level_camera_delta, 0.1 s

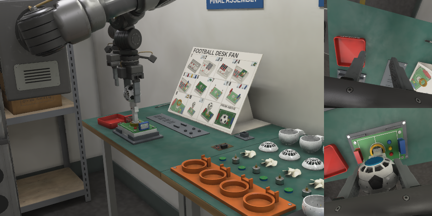R -125 329 1420, 0 100 -1, 50 -1 -87, 60. L -181 317 1669, 0 100 0, 87 0 50, 46. Base. Camera 469, -2 25 97, 100 6 0

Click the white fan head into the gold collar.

R500511499500500500490 L500500500 B500500500
